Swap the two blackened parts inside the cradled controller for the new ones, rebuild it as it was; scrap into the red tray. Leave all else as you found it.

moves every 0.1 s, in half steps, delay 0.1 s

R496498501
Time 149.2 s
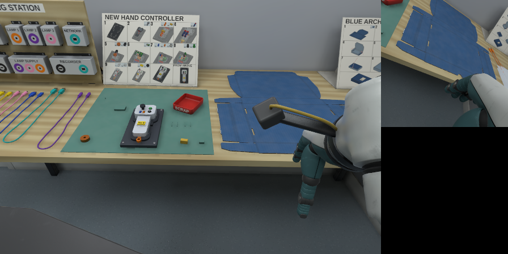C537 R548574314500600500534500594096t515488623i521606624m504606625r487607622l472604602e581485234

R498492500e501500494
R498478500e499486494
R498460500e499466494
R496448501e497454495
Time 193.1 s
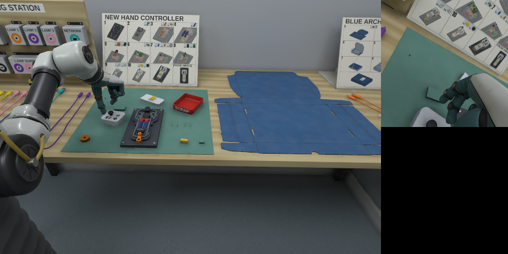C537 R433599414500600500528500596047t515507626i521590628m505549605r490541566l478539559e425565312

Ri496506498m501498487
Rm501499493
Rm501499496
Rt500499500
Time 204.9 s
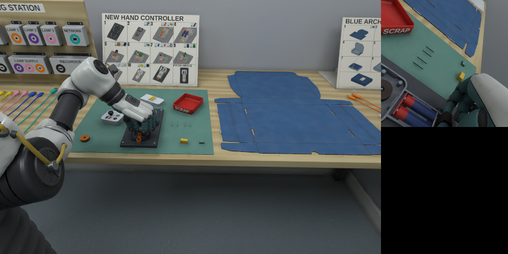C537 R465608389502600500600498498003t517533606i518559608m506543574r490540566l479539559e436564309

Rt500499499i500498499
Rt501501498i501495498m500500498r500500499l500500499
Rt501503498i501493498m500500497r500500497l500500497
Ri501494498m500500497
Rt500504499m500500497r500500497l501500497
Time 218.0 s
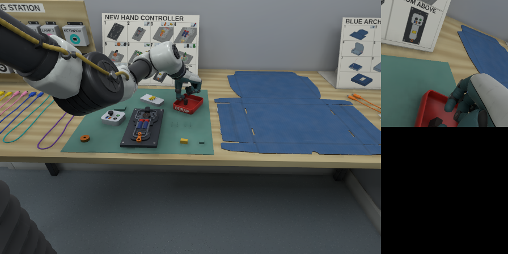C537 R497606439501600502566498575009t517530606i518564608m507544574r490541565l479538558e454546344

Rl500501501
hold
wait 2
R499494496
hold
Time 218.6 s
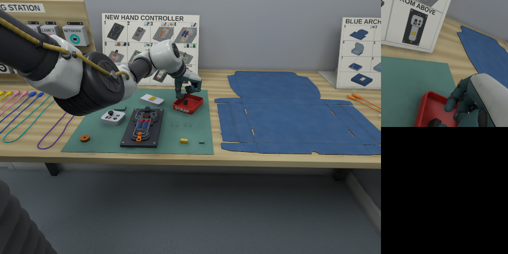C537 R497605439501600502566498575009t517530606i518564608m507544574r490540566l479539560e454546344

hold
hold
R499484496t499494501i499505500
R498474494500502500500
R498468484500508500500t500495500
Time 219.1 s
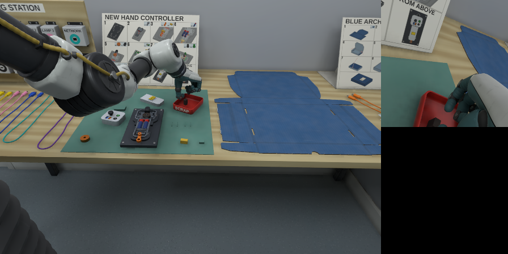C537 R497604439501600502566498575011t517529606i517565608m507544574r490540566l479539560e454546343

R498468469500514500500
R498478451500524500500
R497488438500532500500
R497496432500534500500
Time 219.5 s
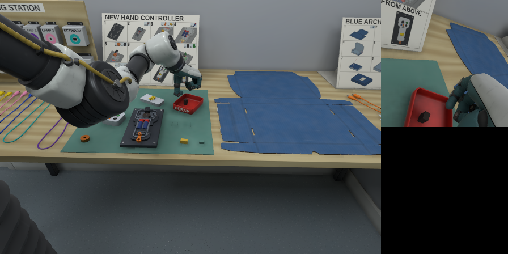C537 R497599433502600502573498568017t517524606i517569608m507544574r490540566l479539560e457548337

R497496430500536500500
R498498428498536501500
R496496428498536501500
R496498428498536501500
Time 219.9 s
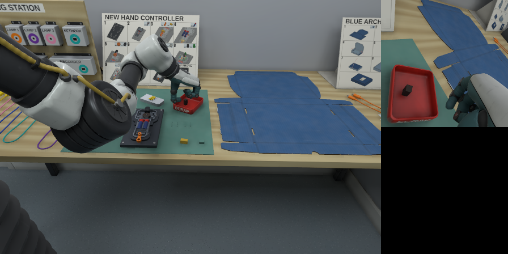C537 R497598419502600501588498547018t517524606i517569608m507544574r490540566l479539560e460552326

R496498428500536500500
R497498430499536498500
R497496430498538499500
R497496430498538501500
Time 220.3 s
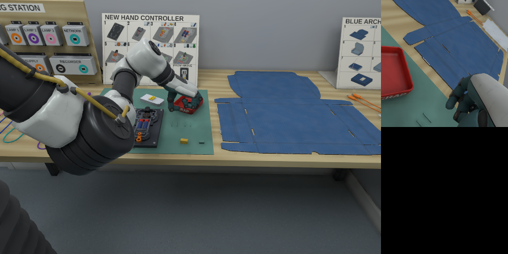C537 R497599404503600501597497522018t517524606i517569608m507544574r490540566l479539560e463553316

R497498432498536501500
R498500434498534501500
R496504443498530501500
R497520459500522500500
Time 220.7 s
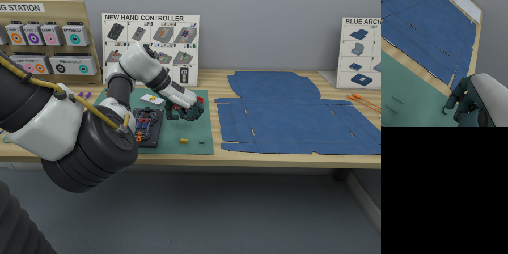C537 R497599389503600500600497496018t517524606i517569608m507544574r490540566l479539560e466553309

R497534476500512500500
R499536488
R497526497
R498514501
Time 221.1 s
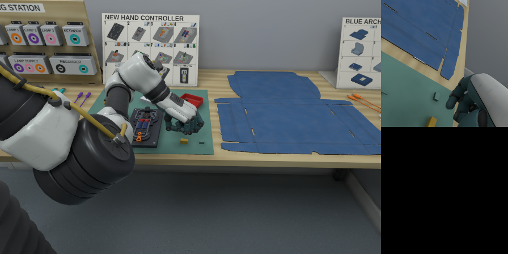C537 R496605383502600500599498485018t517524606i517569608m507544574r490540566l479539560e465554306

R499502502500500500500
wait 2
R498496499
hold
R498502499
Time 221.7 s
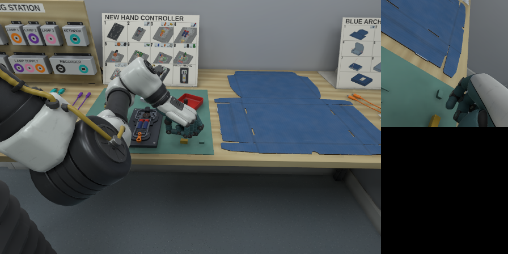C537 R496607383502600499599498485018t517524606i517569608m507544574r490540566l479539560e464555306

R498514499500498500500
R498522499500496500500
R498524499
R498520499
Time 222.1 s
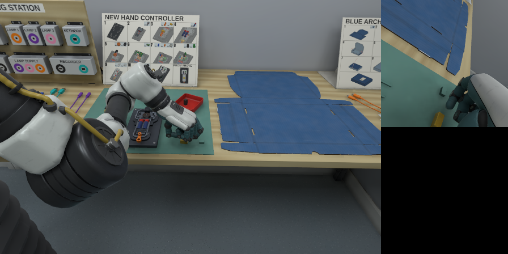C537 R496610383502600499599498487018t517524606i517569608m507544574r490540566l479539560e462555306

hold
hold
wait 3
R499498502
hold
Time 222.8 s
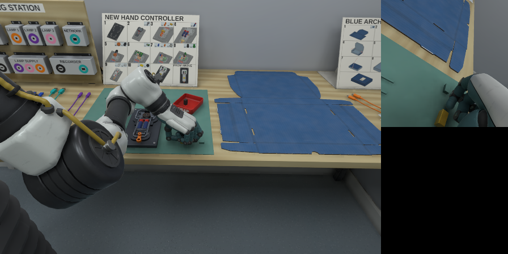C537 R496613383502600499599498487018t517524606i517569608m507544574r490540566l479539560e461556306

hold
hold
Rt500505500i500495500
hold
Ri500495500
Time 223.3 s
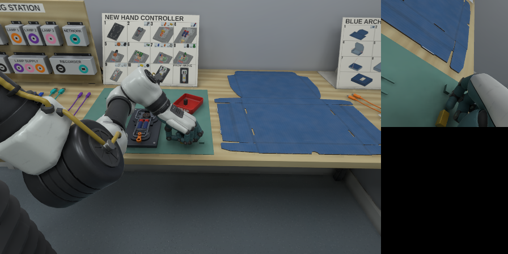C537 R496613383502600499599498487016t517525606i517569608m507544574r490540566l479539560e461556306

Rt500502500i500495500
Ri500495500
Rt500502500i500495500
Rt500499500i500499500
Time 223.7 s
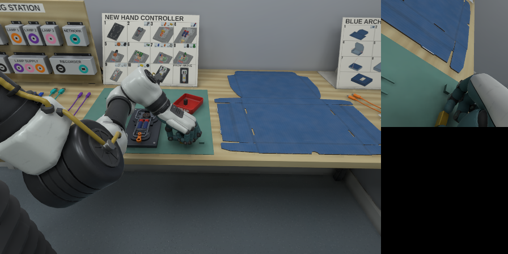C537 R496613383502600499599498487009t517529606i518562608m507544574r490540566l479539560e461556306

Rt500502499i500497498m500500498r500500499l500500499
Rt501503498i501496497m500500497r500500497l501500497
Ri501497498m500500497
R498494501t500505498i501494498m500500497r500500497
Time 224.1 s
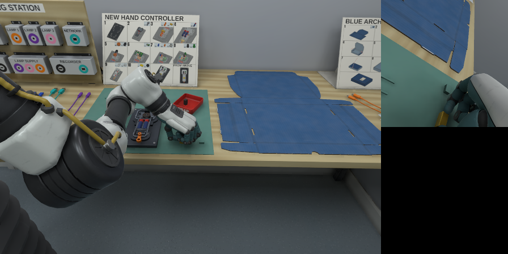C537 R496613383502600499599498487008t517529606i518562608m507544573r490540565l479539558e461556306

R498488501t500504498m500500497r500500497l500500498
R500478500m500500497l500500498
R499468498m500500497r500500497l500500498
R498466499m500500497r500500497l501501498
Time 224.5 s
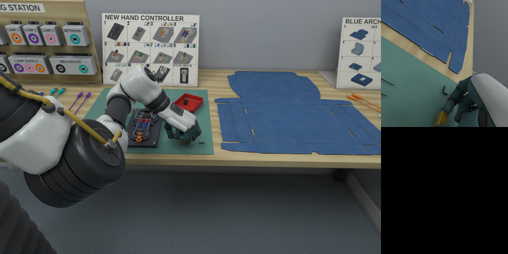C537 R496611383502600499599498487008t518530607i518562609m507544569r491540561l479539555e462556306

R498472501
R498480501m500500497r499501498l500501498
hold
hold
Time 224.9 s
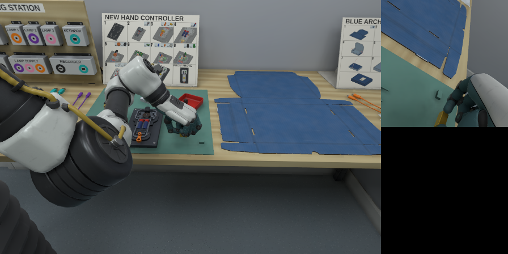C537 R496605383502600499599498487008t518530607i518562609m507544566r491540558l479540553e464554305

Ri501493497m500501498r500501499l500501499
hold
R498492501
R496480501r500501499l500501499
R484472502
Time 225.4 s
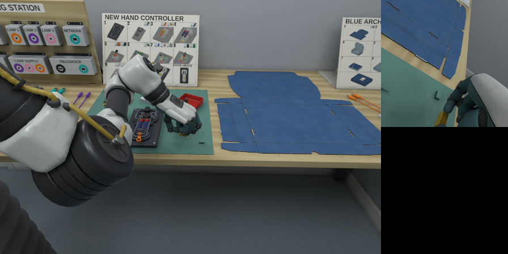C537 R496604383502600499599498487009t518530607i518562609m507545563r490541557l478541552e465554305

R466472505500498500500
R441480511500494500500
R415490516500492500500
R399496518500490500500
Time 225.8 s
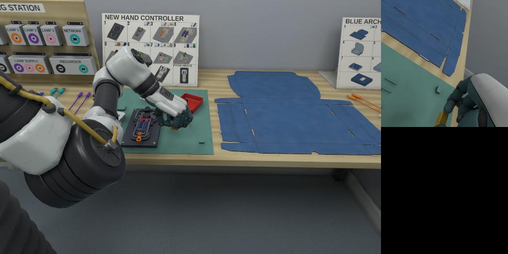C537 R488600384502600500599498489009t518530607i518562609m507545563r490542556l478542551e461556306

R394498522500490500500
R405502518500490500500
R427512512500492500500
R454518507
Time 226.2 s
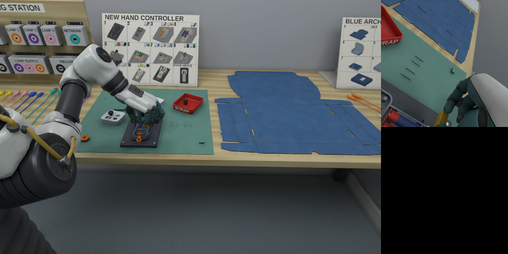C537 R467601388502600500600498496009t518530607i518562609m507545563r490542556l478542551e441563309

R478522502500498500500
R492518500
hold
R498500501
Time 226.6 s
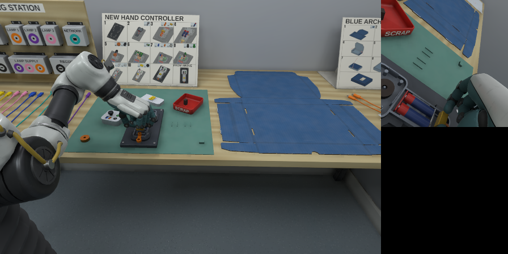C537 R463605389502600500600498498009t518530607i518562609m507545563r490542556l478542551e434565310

hold
hold
R499500498500500506500
R499504498501498512500
R502504499502498514500
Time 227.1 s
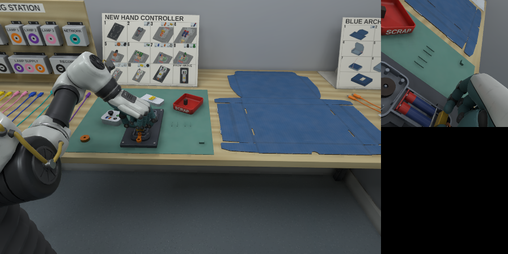C537 R463606389499600500600501498009t518530607i518562609m507545563r490542556l478542551e434565310

R502504499502498514500
R499504498501498510500
R498502499
R498500501t498504498r499501500
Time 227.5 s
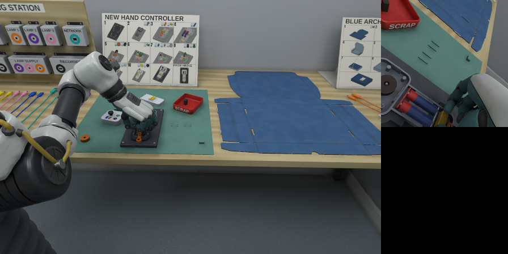C537 R463607389491600501600509500009t518530607i518562609m507545563r490542556l478542551e439564308

hold
R500498500
R500498500499500498500
R498498499499500490500
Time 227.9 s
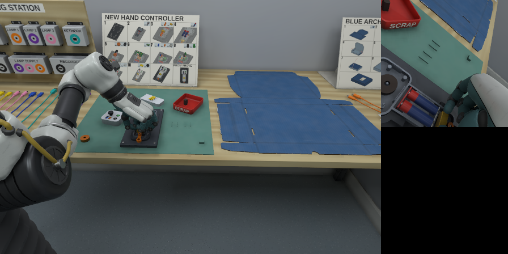C537 R463607389491600501600509500008t516530607i518562609m507545563r489543556l478542551e439564308

R496500499499500484500
R494502500499500484500
R494504500499500490500
R498502499500500494500
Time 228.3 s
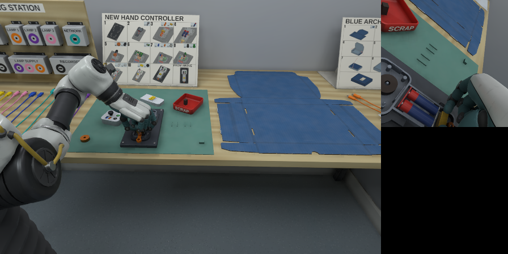C537 R463608389501600500600499500008t516530607i518562609m507545563r489543556l478542551e434565309

R498502499
hold
hold
Rt501502499i501496498
Rt500501500i500499500
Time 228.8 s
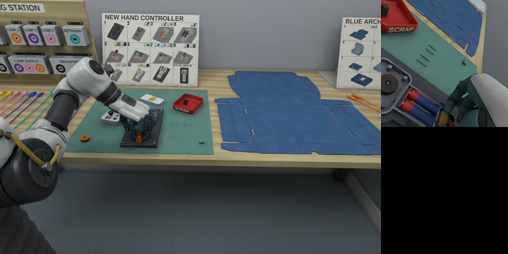C537 R463608389502600500600498500009t517530607i518562609m507545563r489543556l478542551e433565309

Rt500498500i500502500
Rt499495500i499505500
Rt499493500i499508500m500499503r500499502l500499501
Rt500493500i499508499m500499507r500499504l501498505
Rt501495500i499507500m500498507l500499503
Ri499504500m500500506r500499506l501498505
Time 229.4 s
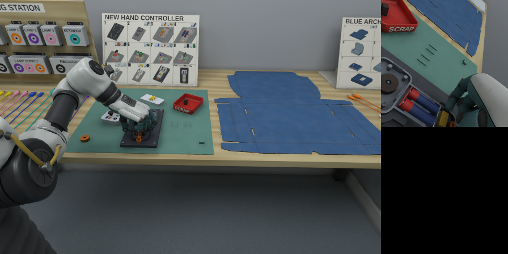C537 R463608389502600500600498500017t516524607i517568608m507544566r490542558l478541553e433565309

R500492500t501502500i500499500m500500505l501499504
R500484500t500503500i500497500r500499505
R498472499501500502500t500503500r500500502
R498458499r500500502l500500502
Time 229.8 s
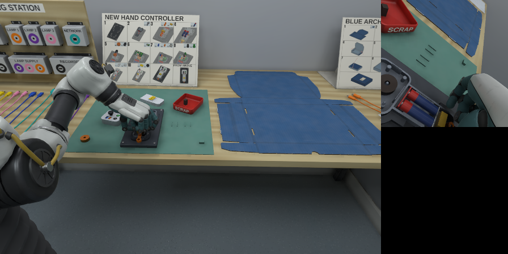C537 R463607389502600500600498500019t517523607i517570608m507543573r490541564l479539558e433565309

R500456500499500502500
R500464500499500502500
R498478501
hold
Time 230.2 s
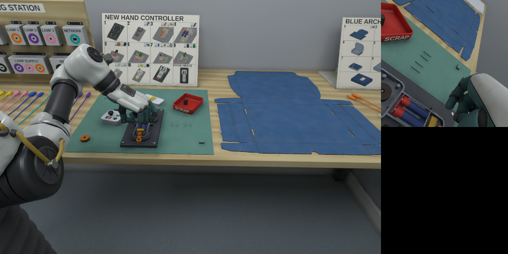C537 R463600389500600500600500500017t517525607i517569608m507543574r490541566l478539560e435564310

hold
hold
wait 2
Rt513507502i500507503m499501506r500499501
Rt536524500i500531509m498510531r500500517l500499506
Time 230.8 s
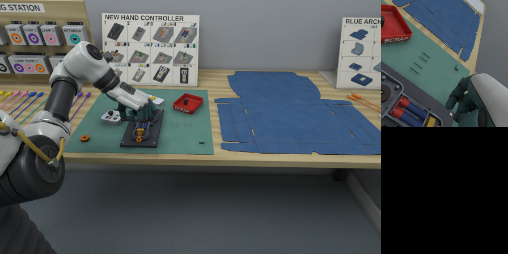C537 R463599389500600500600500500016t517525607i517569608m507543574r490541566l478539560e435564310

Rt547543490i502555502m497552551r497526548l497506527
Rt536555475i506562486m498596530r493578546l487541543
Rt509556466i508538485m500594499r493598515l479576523
Rt491540474i508519486r496577484l484575497
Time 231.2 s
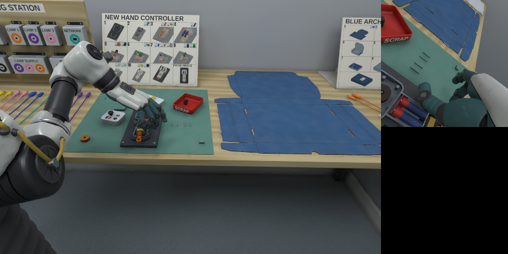C537 R463599389500600500600500500035t569573594i520632607m503615625r485588621l468558600e435564310

Rt491519486i505504496r500526487l494538488
Rt495503499i499491508m500500499r500504497l499510492
Rt497486509i491462525m499458518r501479513l500494505
Rt489471514i490430527m500412503r504429509l507464513
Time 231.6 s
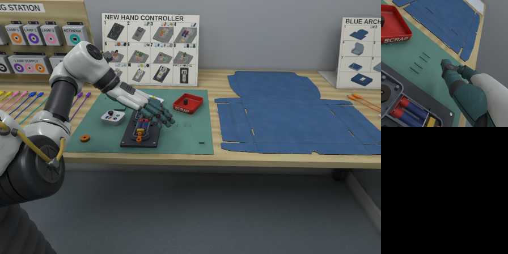C537 R463599389500600500600500500025t560600575i524635605m504645610r483636605l458616591e435564310

Rt476459509i495420513m502407467r507407474l516429496
Rt468458497i500446502m503441450r506431453l518432466
Rt474470493r503474453l506461457
Rt486486495i500495499l504491472
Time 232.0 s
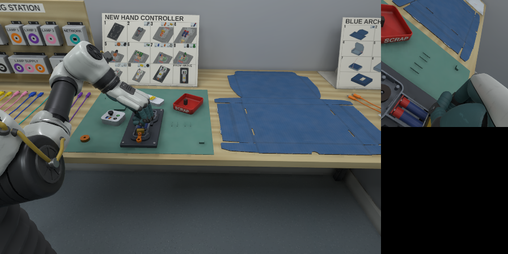C537 R463599389500600500600500500000t532556585i517554626m506545581r490541579l473540578e435564310

Rt494494497m500500497l503500491
Rt498498499i500498499m500500499l501500497
R498506501500502500500t498498499i500497499
R496514501i501497499
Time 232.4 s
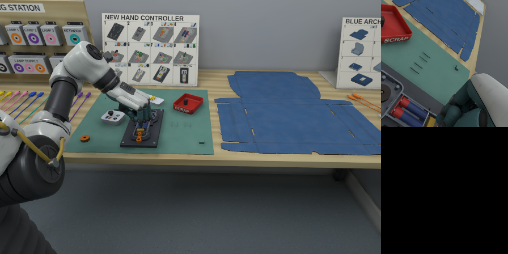C537 R463599389500600500600500499000t522545581i517550625m506544575r490541566l477538560e435564310

R496520499500502500500
R497522497t500499500i500499500
R498522494
R495520491i500498499
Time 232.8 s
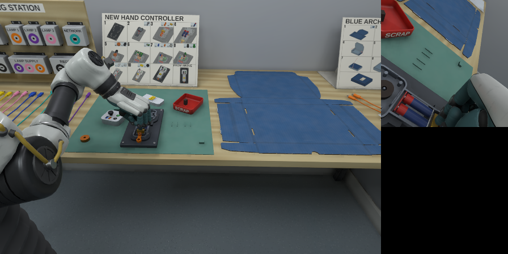C537 R463603389500600500600500498000t521544580i517548625m506544575r490541566l477538560e434565310

R495524489i500501500
R495528489
hold
R492526492i499504502
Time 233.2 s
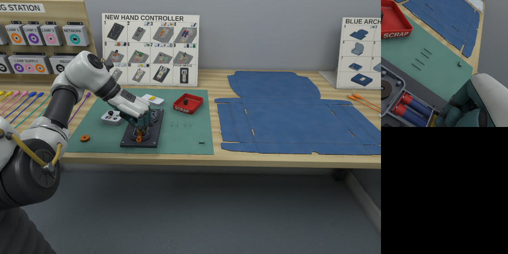C537 R463604389502600502600498498000t521544581i518545623m506544575r490541566l477538560e435565308

Ri499505502
Ri499504502
hold
Ri499505502
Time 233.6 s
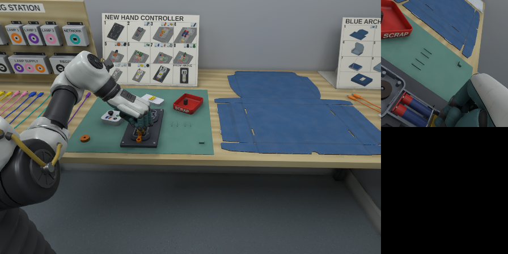C537 R463604389502600502600499498000t521544581i518545623m506544575r490541566l477538560e435565308

hold
R493518496
R493508498i498507502
R496492499
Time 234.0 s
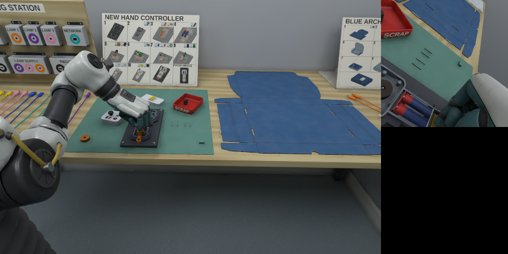C537 R463604389501600502600499498000t521544580i518546624m506544575r490541566l477538560e434565308

R498478501
R500470500i499503501
R499470498i500498499
R497482497i501496499
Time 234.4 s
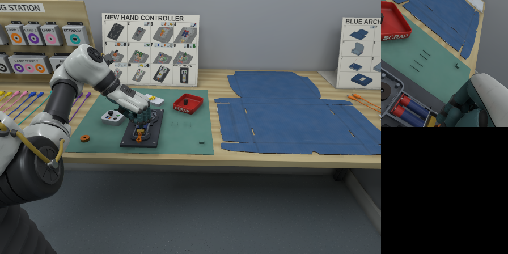C537 R463600389500600500600500498000t521544580i516552626m506544575r490541566l477538560e435565309

hold
hold
hold
hold
hold
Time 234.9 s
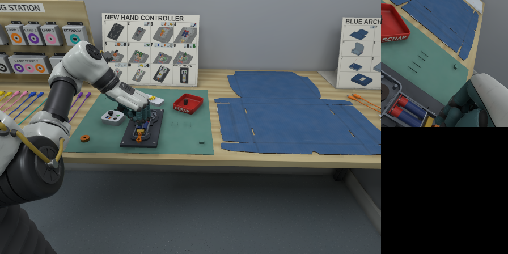C537 R463599388500600500600500498000t521544580i517548625m506544575r490541566l477538560e435564310

Rt500501508i499509502
Rt498492529i497527504
Rt495468542i497546502
Rt495449533i499550497l501501500
Rt496454515i500535495
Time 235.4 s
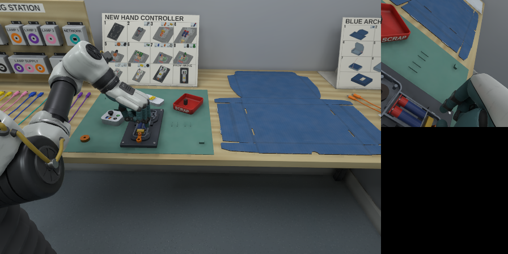C537 R463599388500600500600500498020t518527617i515580629m506544575r490541566l478538560e435564310

Rt499471501
Rt499488498l501500500
Rt500496499
R498496501t500507501i500494501
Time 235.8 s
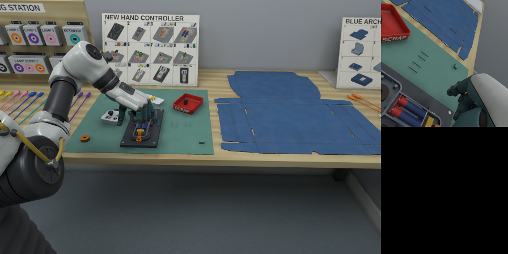C537 R463599388500600500600500498070t515488623i515604624m506544575r490541566l478539560e435564310

R500498508t500512501i500488501
R501498516t500514501i500488500
R498498523i500493499
R497498528i500492499
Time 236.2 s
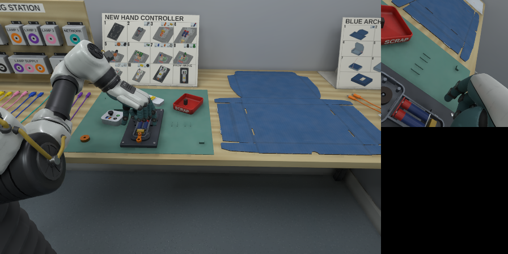C537 R463599391500600500600500498050t515501627i515590626m506544575r490541566l479539560e435564311

R499498527t500503498i500488500
R499496527t500509499i500488500
R499496527t500511500i500488500
R499498527t500512500i500488500
